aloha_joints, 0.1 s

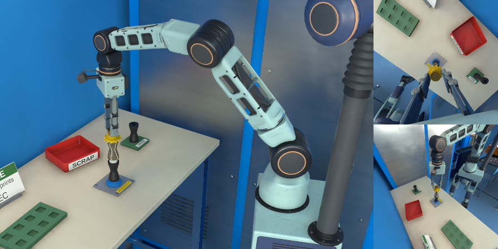R joints -7 34 -35 80 20 72 117, 563 -148 1071, 0 0 -100, 56 -83 0, 37. Torso joints 370. Base. Camera 133 1187 1865, 13 -86 -49, -99 -17 4
[-0.125, 0.596, -0.608, 1.390, 0.343, 1.258, 2.043, 0.27, 0.370, 0.000, 0.000, 0.000]

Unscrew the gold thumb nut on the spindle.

[-0.180, 0.621, -0.702, 1.389, 0.402, 1.274, 2.449, 0.17, 0.370, 0.000, 0.000, 0.000]
